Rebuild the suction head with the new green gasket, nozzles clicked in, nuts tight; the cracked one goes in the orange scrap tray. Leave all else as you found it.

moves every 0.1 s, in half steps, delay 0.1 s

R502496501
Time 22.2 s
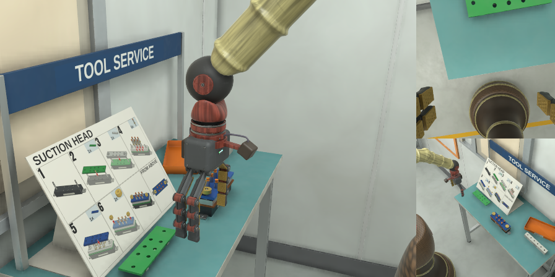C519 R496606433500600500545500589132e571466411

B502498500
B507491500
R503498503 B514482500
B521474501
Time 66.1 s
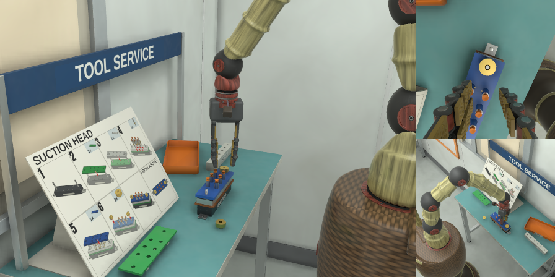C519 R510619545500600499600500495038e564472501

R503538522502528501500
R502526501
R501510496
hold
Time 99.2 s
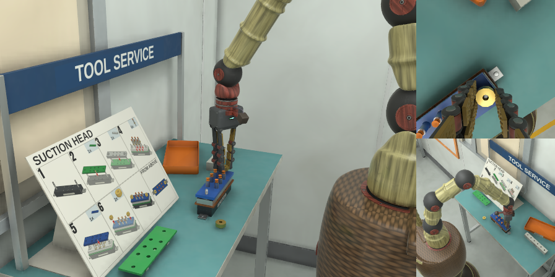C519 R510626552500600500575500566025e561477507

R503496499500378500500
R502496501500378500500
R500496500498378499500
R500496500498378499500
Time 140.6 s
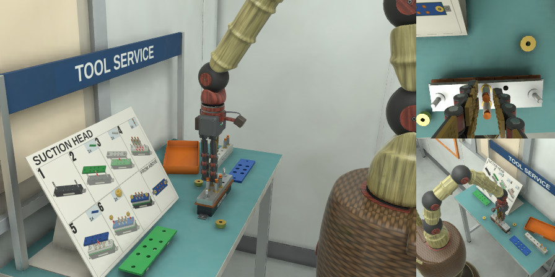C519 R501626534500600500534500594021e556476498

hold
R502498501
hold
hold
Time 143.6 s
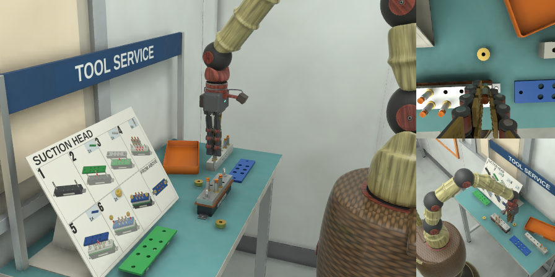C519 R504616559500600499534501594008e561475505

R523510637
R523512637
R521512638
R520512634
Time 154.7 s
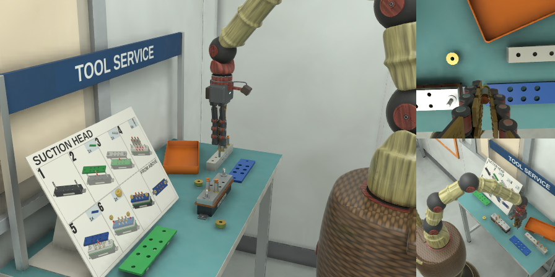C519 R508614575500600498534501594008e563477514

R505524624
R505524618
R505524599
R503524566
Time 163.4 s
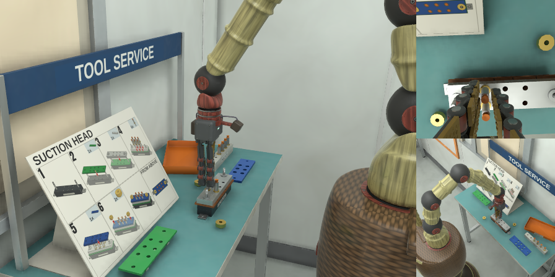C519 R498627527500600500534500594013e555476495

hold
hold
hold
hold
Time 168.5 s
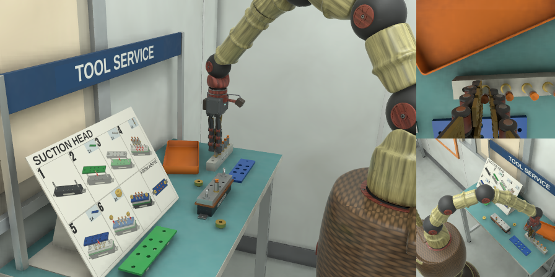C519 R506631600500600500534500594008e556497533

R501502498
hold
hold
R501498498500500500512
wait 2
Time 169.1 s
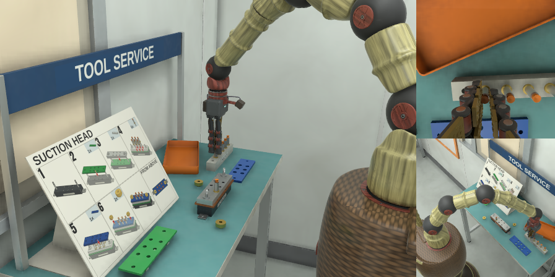C519 R506632600500600500534500594008e556497534

hold
hold
hold
hold
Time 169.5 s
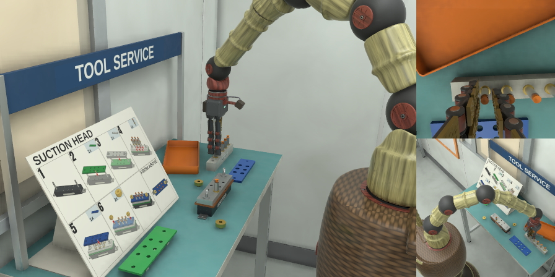C519 R506632600500600500534500594021e556498534

hold
R503488497
R501464496
R501444485
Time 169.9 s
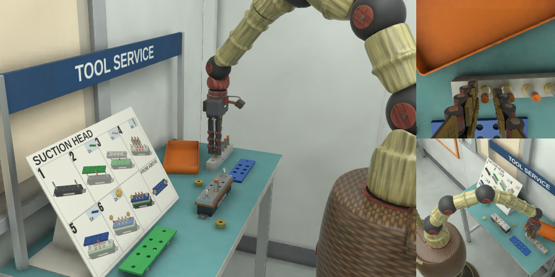C519 R506631600500600500534500594021e556497534

R500440458
R499452422
R496468387
R496480361
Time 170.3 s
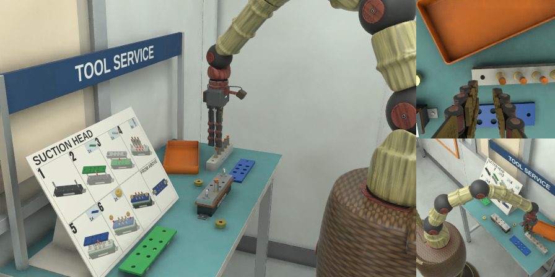C519 R505621590500600501534500594021e558488526

R497488353
R497488353
R497488353
R497488353
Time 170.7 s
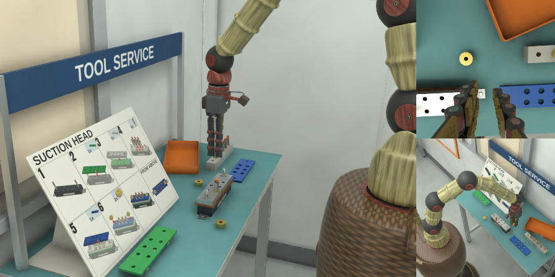C519 R505618560500600501534499594021e560477510

R497488353
R497496366
R499514392
R499530428
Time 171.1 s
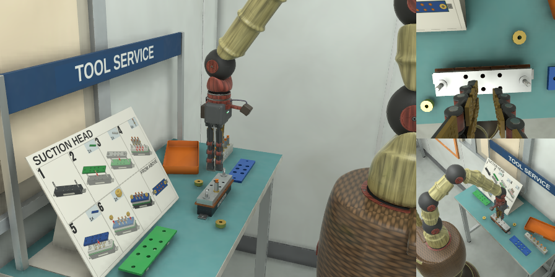C519 R504618531500600502534499594021e563470494

R501536466
R503534492
R504528501
R504518501
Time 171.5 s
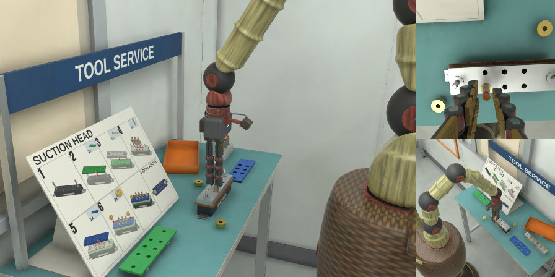C519 R504625525500600500534499594021e560473492

R503508499
hold
hold
R502496501
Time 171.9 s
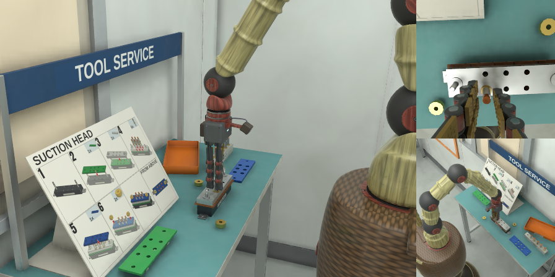C519 R504627524500600500534500594021e558474493

hold
hold
R503496503
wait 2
R502496501
hold
R502496501500500500479
hold
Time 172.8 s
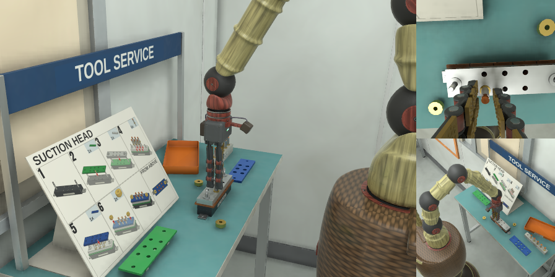C519 R504627525500600500534500594021e559474493

hold
hold
hold
hold
hold
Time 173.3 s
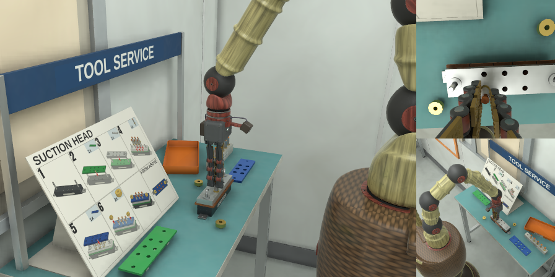C519 R504627525500600500534500594010e559474493

hold
hold
hold
hold
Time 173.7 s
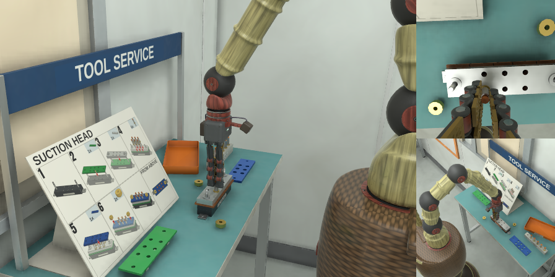C519 R504627525500600500534500594009e559474493

R502484501
R502470501
R502452501
R502444501
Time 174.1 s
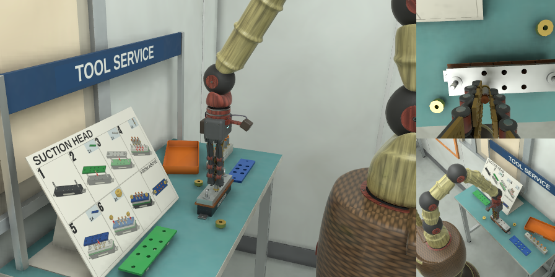C519 R504624525500600500534500594008e560473493

R501446522
R502458549
R499476590
R499494620
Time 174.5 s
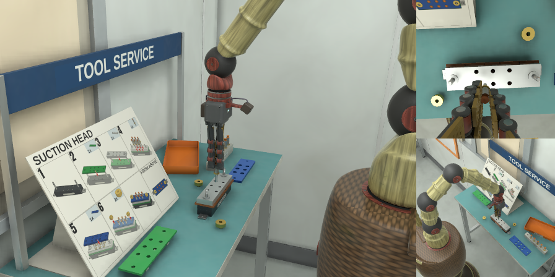C519 R504614531500600500534500594008e564469492

R502506638500500500500
R501510640
R501512640
R503516636
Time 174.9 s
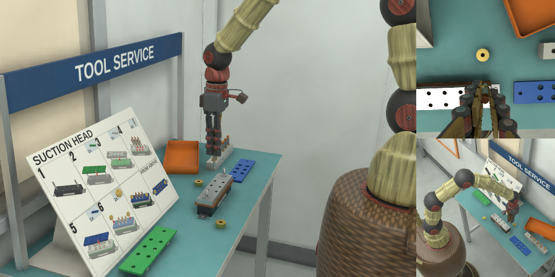C519 R503616559500600498534502594008e561475506

R501520633
R502522625
R501522597
R502522564
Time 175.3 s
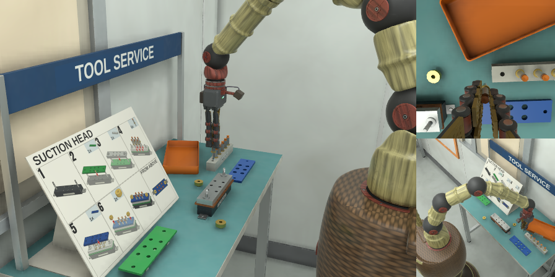C519 R503621587500600499534501594008e558486522

R501514530
hold
hold
hold
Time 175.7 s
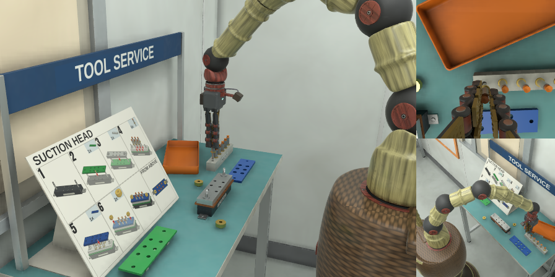C519 R503624593500600500534500594008e556491528

hold
hold
hold
R499496496
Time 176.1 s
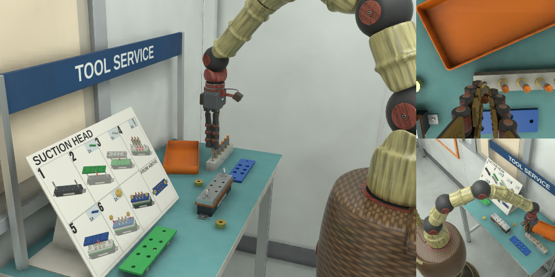C519 R503624593500600500534500594008e556491528

R500496494
hold
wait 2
R501498498
R501500498
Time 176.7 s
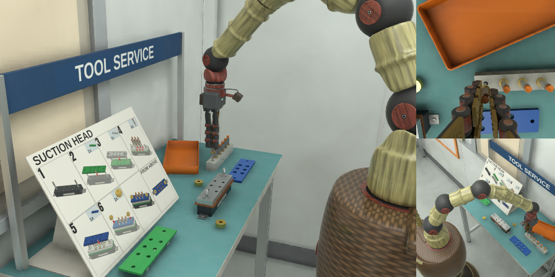C519 R503624592500600500534500594008e556491528

R501502496
R501504496
R501504496
R501506498
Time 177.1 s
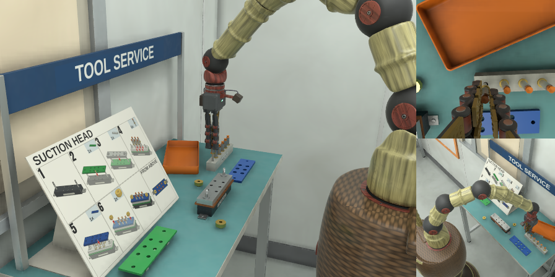C519 R503625592500600500534500594008e556491528

R501506498
R501506498
R501506498
R501506496
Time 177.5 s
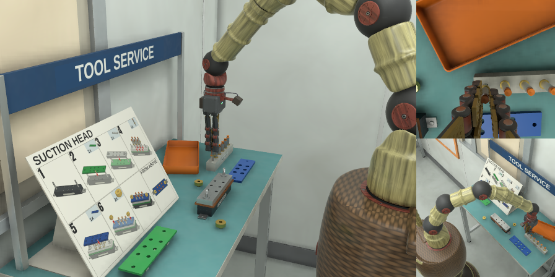C519 R503627592500600500534500594008e555492528

R501506496
R501506498
R501508498
R501508496
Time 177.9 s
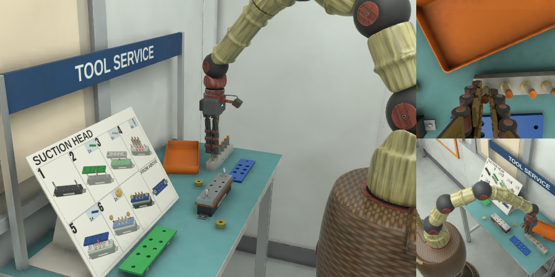C519 R503629592500600500534500594008e555493529

R501506496
R501504496
R501504498
hold
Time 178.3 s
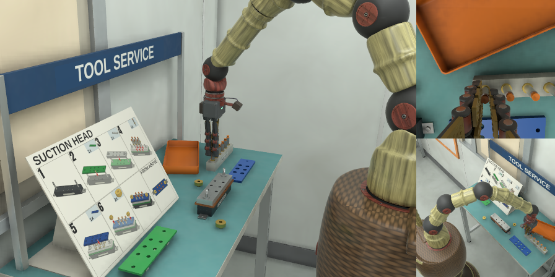C519 R503631592500600500534500594008e554495530

hold
R501498498500500500512
hold
hold
hold
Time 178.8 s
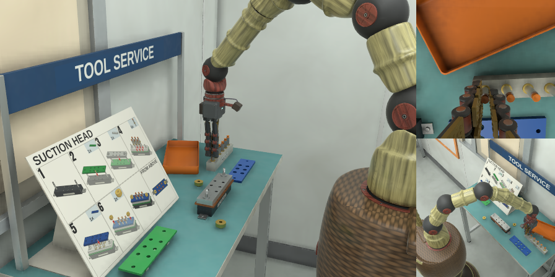C519 R503632592500600500534500594008e554495530

R501498496
hold
R501494496
R501482498
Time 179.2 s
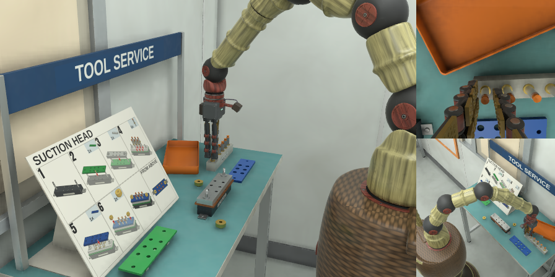C519 R503632592500600500534500594021e554495530

R501468498
R501460498
R501464496
R501476498
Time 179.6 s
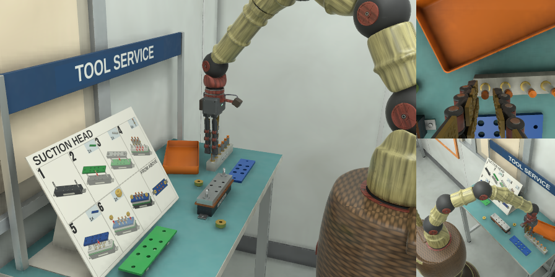C519 R503627592500600500534500594021e555492528

R501488498
hold
hold
hold
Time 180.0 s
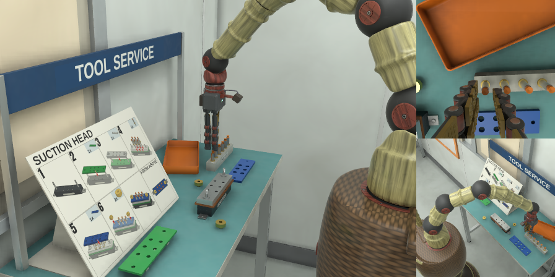C519 R503625592500600500534500594021e556491528

hold
R501494496
R501494496
hold
hold
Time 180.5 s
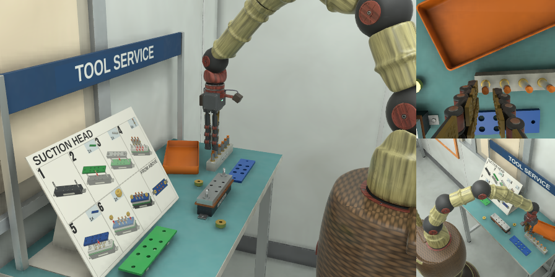C519 R503624592500600500534500594021e556491528

R503490472500484500539
R503484442500462500500
R504482402502434501500
R504484377499410502500
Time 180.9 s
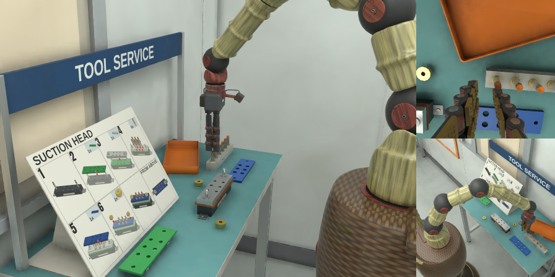C519 R503623585500600500517500599021e557488524

R505488360498394499500
R505492360498386499500
R505500360498384499500
R506510365498388499500
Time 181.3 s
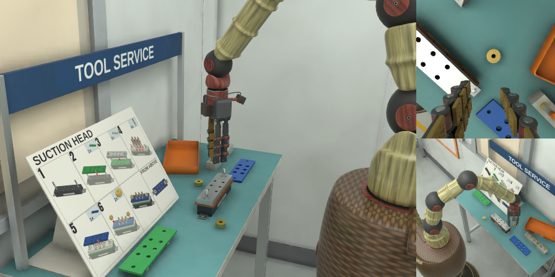C519 R504622557500600501444500583046e559478509

R504528389497408501500
R503544421497432501500
R505550461498462499500
R502542488498486499500
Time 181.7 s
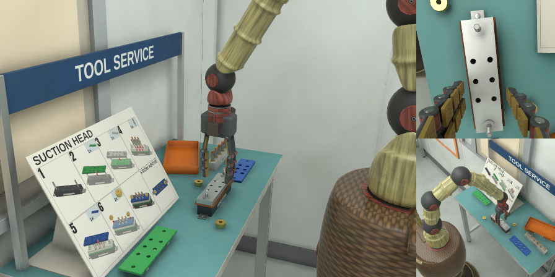C519 R505628536500600501407500536060e558476499

R502524501
R504506501
hold
hold
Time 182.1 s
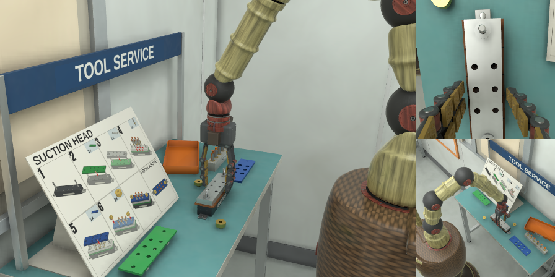C519 R505633536501600500406501534060e555479501

hold
hold
R499498502
R501498504
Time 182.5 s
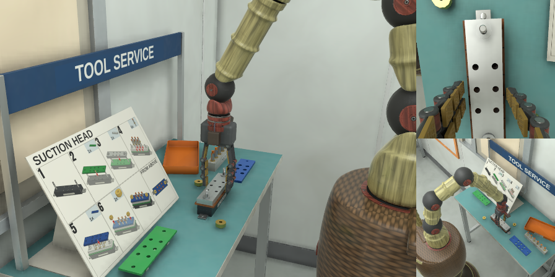C519 R505633536500600500406500534060e555479501

hold
R502498501
hold
hold
R502498501500500500478
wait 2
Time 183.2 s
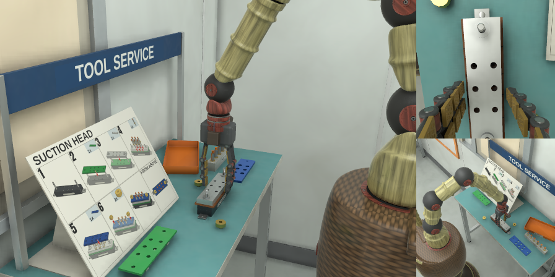C519 R505634536500600500406500534060e555479501

R503496499
hold
hold
hold
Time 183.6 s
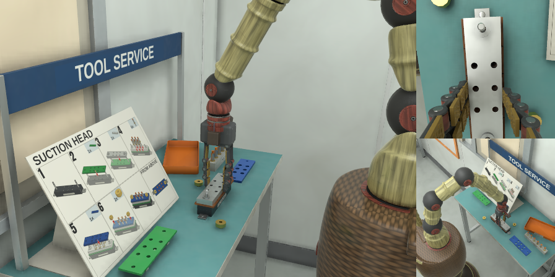C519 R505634536500600500406500534046e555479501

hold
hold
hold
R502492501
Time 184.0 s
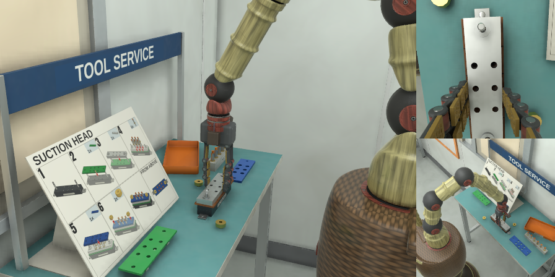C519 R505634536501600500406501534045e555479501

R502478501
R502458501
R503436499
R499428489
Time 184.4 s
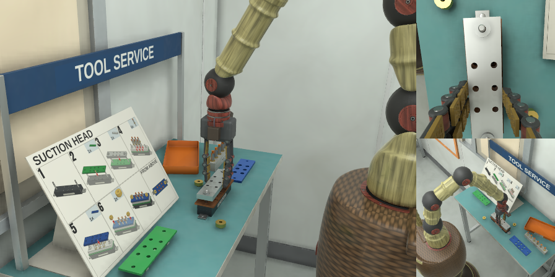C519 R505629536500600500406500534045e557477500

R494438462
R485458425
R478482389
R475496367
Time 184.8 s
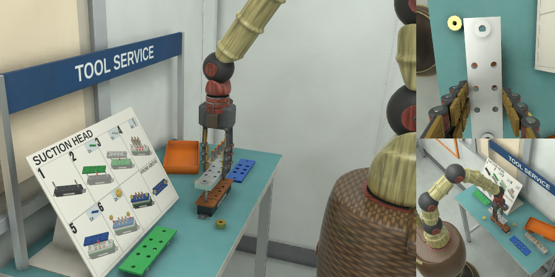C519 R503618526500600501406500535045e562471492

R475504356
R474510358
R477528361
R478548372
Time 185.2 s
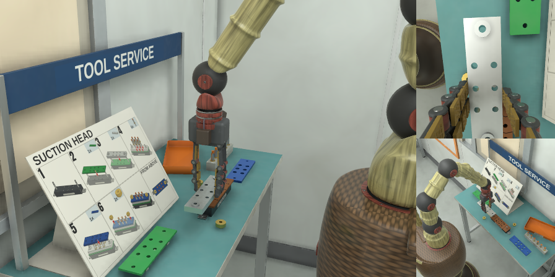C519 R497620497501600501406500535045e560469479

R481570388
R483578412
R490568442
R498548470
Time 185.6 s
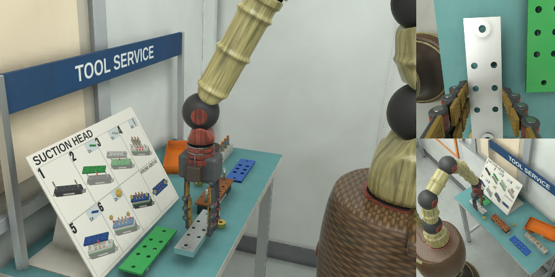C519 R493635475501600501406501534045e550476470

R502530488
R503520499
R502508501499500502500
hold
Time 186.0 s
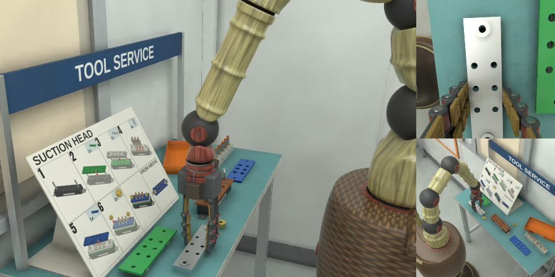C519 R493642472500600500406501534045e544481469

hold
R502496501
R501498503
R501500503
R502494501
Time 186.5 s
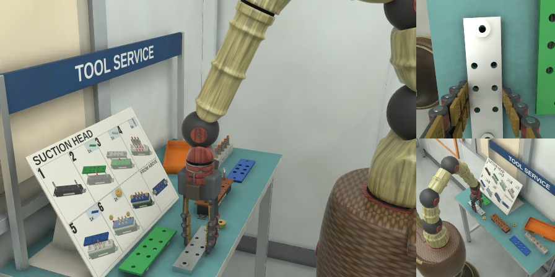C519 R492642472500600500406500534045e544482469

hold
hold
hold
hold
